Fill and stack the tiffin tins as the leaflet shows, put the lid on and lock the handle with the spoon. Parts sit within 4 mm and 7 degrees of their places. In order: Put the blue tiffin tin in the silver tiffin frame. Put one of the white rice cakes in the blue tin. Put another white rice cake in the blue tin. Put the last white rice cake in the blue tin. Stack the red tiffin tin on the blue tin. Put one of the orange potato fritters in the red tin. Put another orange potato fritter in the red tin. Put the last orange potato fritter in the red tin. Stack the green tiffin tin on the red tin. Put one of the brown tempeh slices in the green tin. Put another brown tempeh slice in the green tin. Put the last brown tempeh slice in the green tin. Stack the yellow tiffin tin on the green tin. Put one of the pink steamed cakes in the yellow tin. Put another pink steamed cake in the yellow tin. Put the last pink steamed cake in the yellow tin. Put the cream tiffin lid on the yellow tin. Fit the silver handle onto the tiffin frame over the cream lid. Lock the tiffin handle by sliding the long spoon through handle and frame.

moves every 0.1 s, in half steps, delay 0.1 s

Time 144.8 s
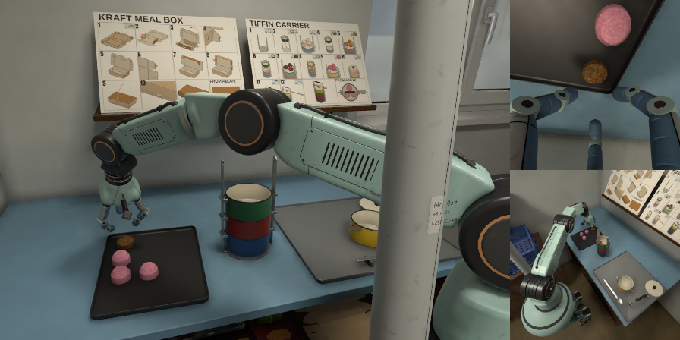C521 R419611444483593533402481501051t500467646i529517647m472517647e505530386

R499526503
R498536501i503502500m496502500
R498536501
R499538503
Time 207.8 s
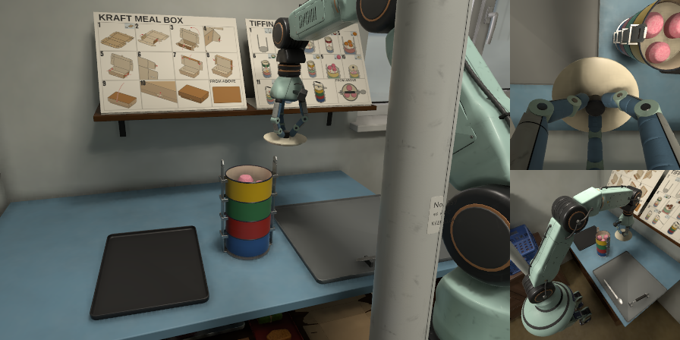C521 R520557476500600501402500522019t500483645i516509645m485509645e558482399

R417476427
R425490416
R433500414
R451502433
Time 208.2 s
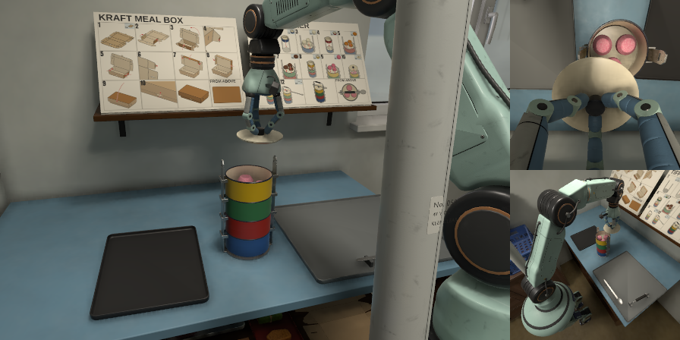C521 R504554459500600501402500522019t500483645i516509645m485509645e554477389

R469502457
R486502480
hold
hold
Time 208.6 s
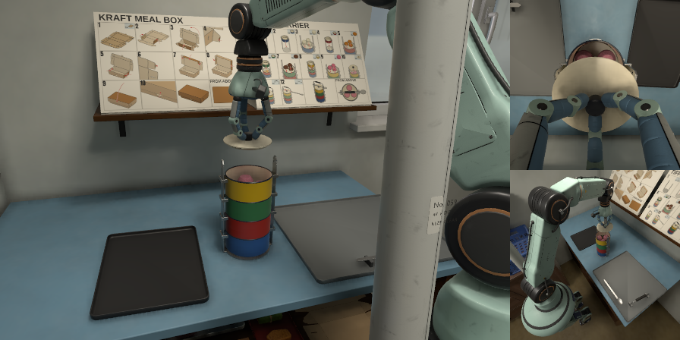C521 R499554453500600501402499522019t500483645i516509645m485509645e553475386

hold
R503512492497498499500
R505524482496498500500
R506536480496500500500
